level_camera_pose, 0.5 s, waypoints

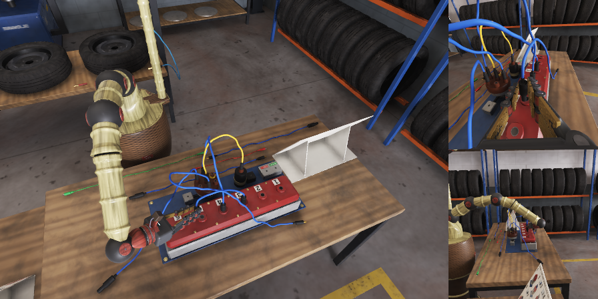R -102 865 456, 70 35 62, 66 0 -75, 20. Base. Camera 1059, 1 75 66, 100 -1 0
R474716364570535562566500425020 B500500500

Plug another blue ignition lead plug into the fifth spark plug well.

R477717365569536562567500426000
